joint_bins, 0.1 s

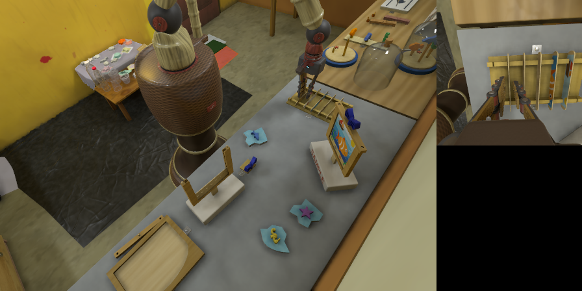R joints -31 25 37 87 -1 29 -57, 524 289 834, 0 0 -100, 100 -3 0, 18. Torso joints 262. Base. Camera 853 -519 1577, -48 38 -79, 74 66 -13

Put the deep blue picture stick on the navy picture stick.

128 128 128 128 128 129 126 0 128 128 128 128
